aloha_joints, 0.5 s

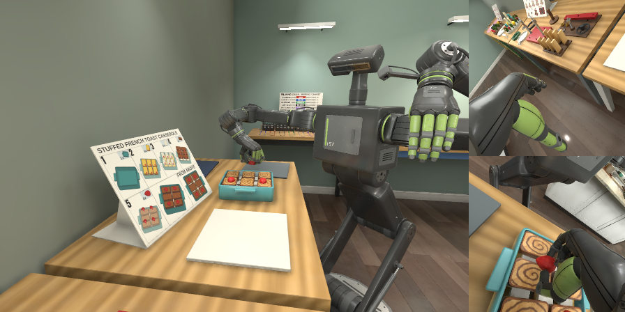R joints 99 61 -99 104 130 -88 -90, 360 -239 962, 0 -1 -100, -66 75 -1, 12, tips 17 27 107, 18 64 108, 6 43 72, -10 40 65, -22 39 58. L joints 105 82 -60 127 83 -110 63, 352 370 1139, 1 0 -100, -91 -42 -1, 96, tips 15 12 123, 21 -106 124, 4 -106 125, -13 -107 122, -28 -104 102. Torso joints 384. Base. Camera 954 623 1247, -49 -84 -23, -86 51 0
[1.827, 1.427, -1.045, 2.224, 1.449, -1.914, 1.097, 1.00, 0.015, 0.012, 0.123, 0.021, -0.106, 0.124, 0.004, -0.106, 0.125, -0.013, -0.107, 0.122, -0.028, -0.104, 0.102, 1.732, 1.071, -1.724, 1.814, 2.277, -1.539, -1.573, 0.13, 0.017, 0.027, 0.107, 0.018, 0.064, 0.108, 0.006, 0.043, 0.072, -0.010, 0.040, 0.065, -0.022, 0.039, 0.058, 0.384, 0.000, 0.000, 0.000]

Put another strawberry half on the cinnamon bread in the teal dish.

[1.829, 1.426, -1.044, 2.223, 1.450, -1.916, 1.096, 1.00, 0.015, 0.012, 0.123, 0.021, -0.106, 0.124, 0.004, -0.106, 0.125, -0.013, -0.107, 0.122, -0.028, -0.104, 0.102, 1.676, 1.011, -1.717, 1.959, 2.253, -1.497, -1.592, 0.12, 0.017, 0.026, 0.106, 0.018, 0.064, 0.107, 0.006, 0.043, 0.072, -0.010, 0.040, 0.065, -0.021, 0.039, 0.058, 0.384, 0.000, 0.000, 0.000]
